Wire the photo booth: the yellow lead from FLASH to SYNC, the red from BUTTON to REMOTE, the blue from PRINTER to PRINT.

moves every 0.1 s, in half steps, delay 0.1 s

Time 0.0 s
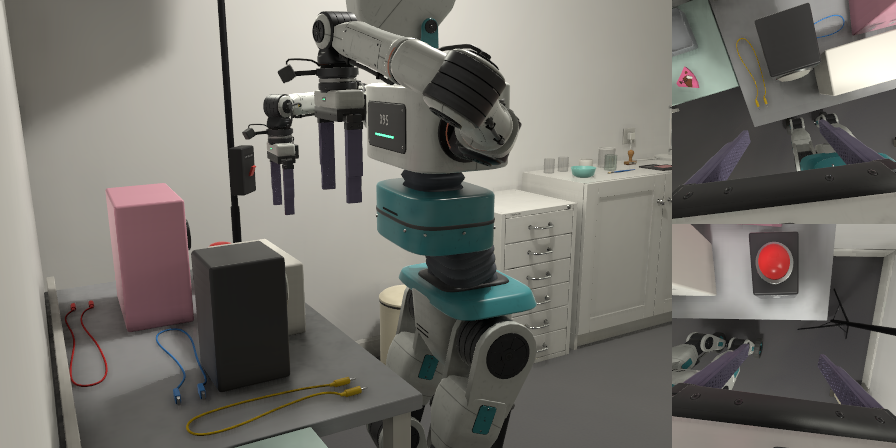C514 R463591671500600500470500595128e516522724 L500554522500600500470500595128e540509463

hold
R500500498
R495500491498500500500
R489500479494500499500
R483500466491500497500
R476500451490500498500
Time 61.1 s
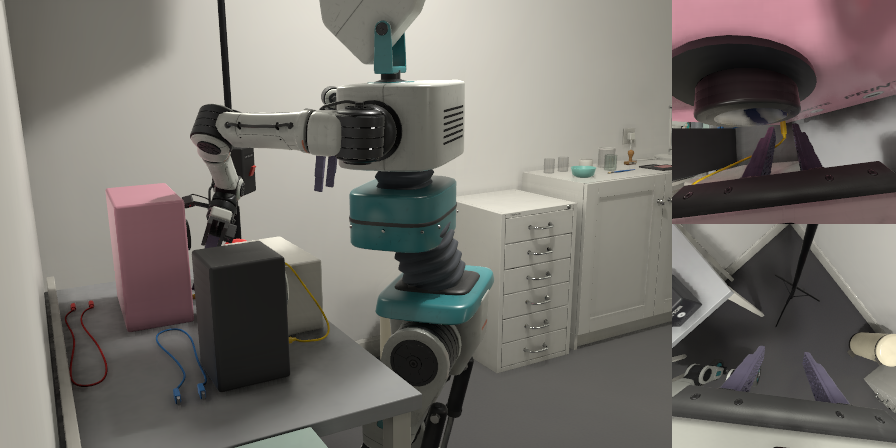C514 R490588726487599505540501591071e573529730 L420617597479573435469558575032e439528577

L504430566538498510500
L502428562544496511500
L498436555544498509500
L497452543533500507500
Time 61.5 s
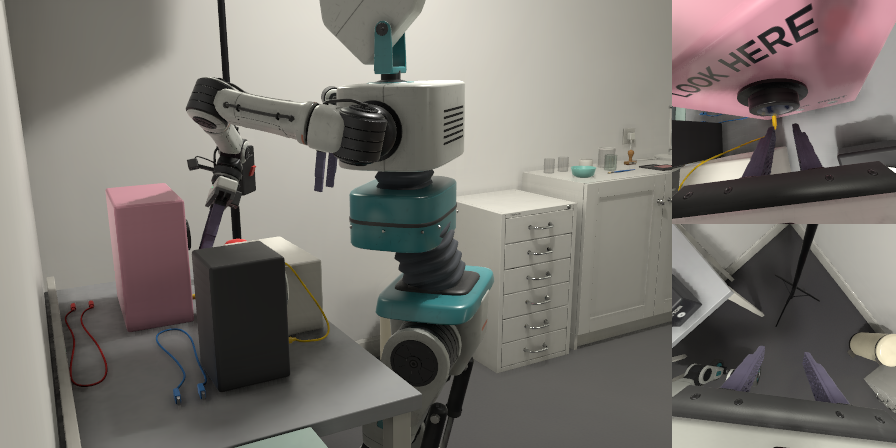C514 R490588726487599505540501591071e573529730 L421602611474586455464534587032e438514572

L497468531523498505500
L499482518513498504500
L499490508507500503500
hold
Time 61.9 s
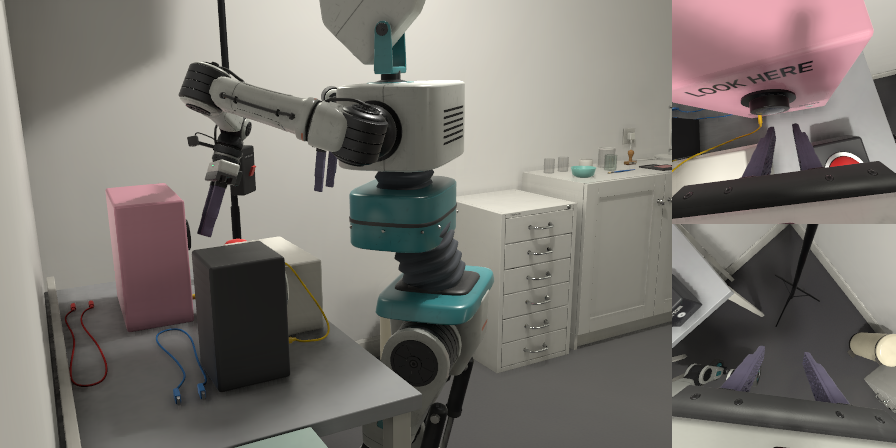C514 R490588726487599505540501592071e573529730 L420593618470591473462515591032e438508565

hold
hold
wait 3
B501500498
B502500495
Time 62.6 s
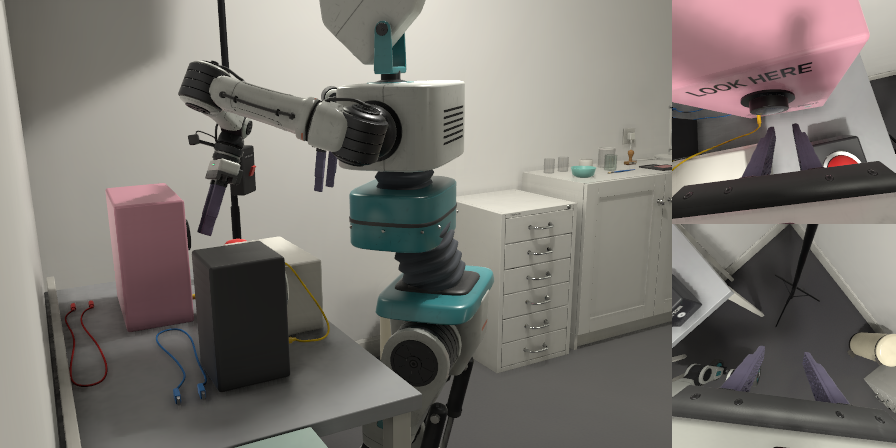C514 R490588726487599505540501591071e573529730 L420593618470592474462514592032e438508565

B503500492
B504500490
B504500488
B505500486
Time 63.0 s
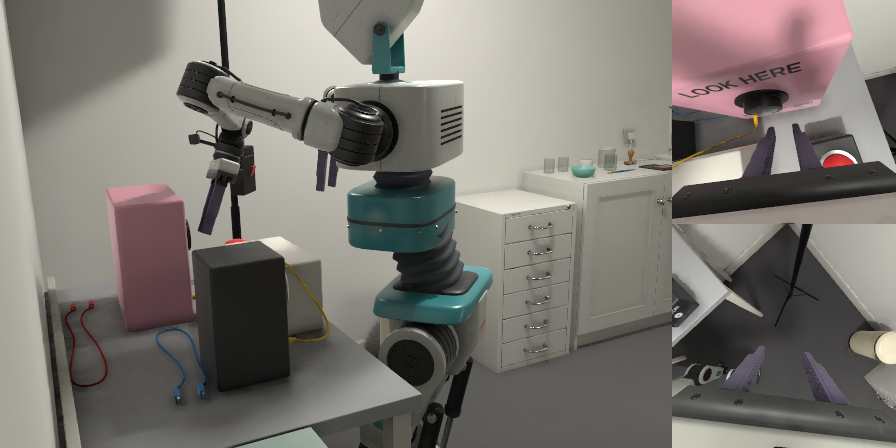C514 R491588728487599505542501591071e575529730 L420593622469592474464514592032e436508568

B505500485
B505500484
B506500484
B506500484
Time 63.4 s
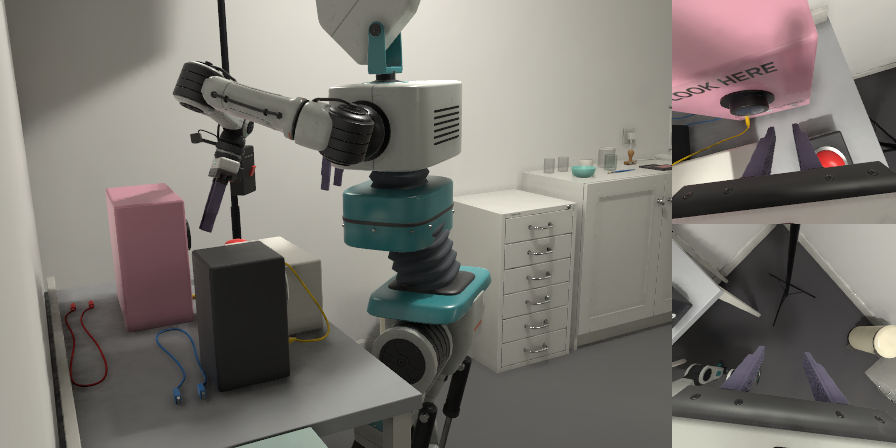C514 R496588731488599506546501589071e579529730 L419593628468592476469514594032e433508574

B505500484
B505500485
B505500487
B504500489
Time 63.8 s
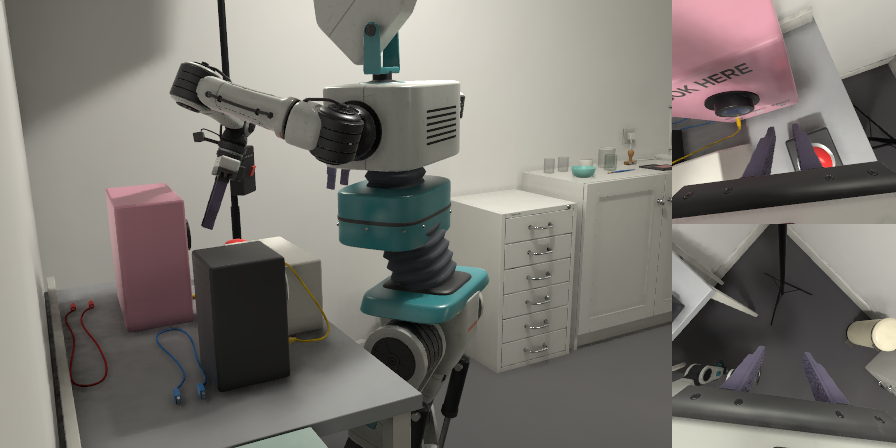C514 R500588734488599507551501586071e583529729 L419593635467592477473514595032e430508580

B503500491
B502500493
B501500496
hold
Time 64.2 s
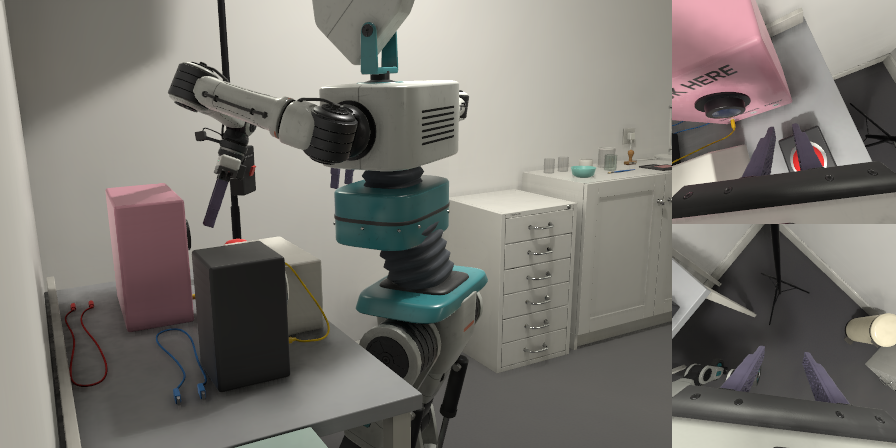C514 R503588736488599507553501585071e586529728 L419593640466592478476514596032e428508584

hold
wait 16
L499500496 B500500499
R504500501 B500500496
R506500501500502500500 L497500494500498500500 B500500493
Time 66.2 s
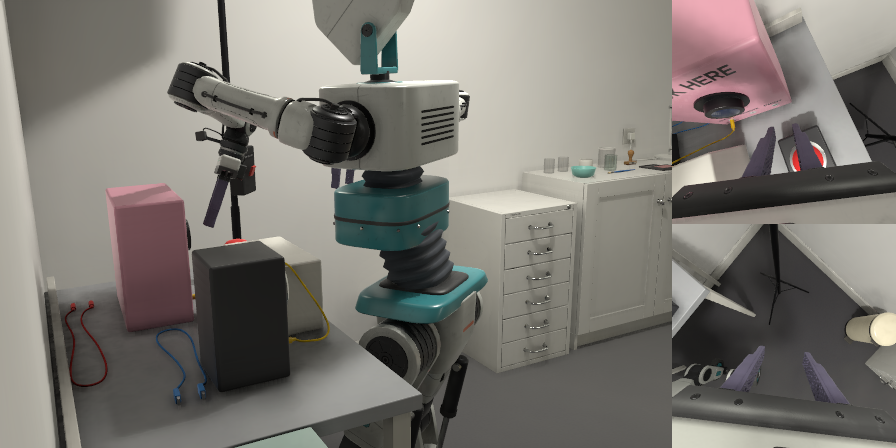C514 R504588736488599507554501584071e586529728 L419593640466592478477514596032e428508584

R510500502 L497500492 B500500491
R510500502500502500500 L496500488500498500500 B500500489
R510500502 L496500486500496500500 B500500487
R510500502500502500500 L493500483500494500500 B500500484
